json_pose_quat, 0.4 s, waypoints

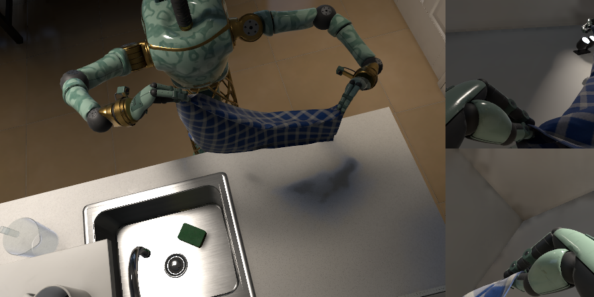R 411 -30 1500, 7 94 -35, 12 34 93, 0, tips 9 37 104, 18 39 104, 2 42 107. L 420 356 1279, 66 -71 -26, -23 14 -96, 0, tips 12 -36 105, 19 -44 106, 5 -43 106. Camera 874 36 2182, -42 -1 -91, 21 97 -11
{"right": {"position": [0.411, -0.030, 1.500], "rotation": [0.006, -0.071, -0.817, -0.572], "gripper": 0.000, "thumb": [0.009, 0.037, 0.104], "index": [0.018, 0.039, 0.104], "middle": [0.002, 0.042, 0.107]}, "left": {"position": [0.420, 0.356, 1.279], "rotation": [0.199, -0.319, 0.727, -0.575], "gripper": 0.000, "thumb": [0.012, -0.036, 0.105], "index": [0.019, -0.044, 0.106], "middle": [0.005, -0.043, 0.106]}}

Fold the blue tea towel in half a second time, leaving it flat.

{"right": {"position": [0.440, -0.042, 1.454], "rotation": [-0.082, -0.163, -0.850, -0.495], "thumb": [0.016, 0.066, 0.088], "index": [0.015, 0.021, 0.094], "middle": [0.005, 0.028, 0.099]}, "left": {"position": [0.441, 0.396, 1.346], "rotation": [0.216, -0.377, 0.757, -0.487], "thumb": [0.017, -0.067, 0.088], "index": [0.015, -0.022, 0.094], "middle": [0.004, -0.031, 0.099]}}
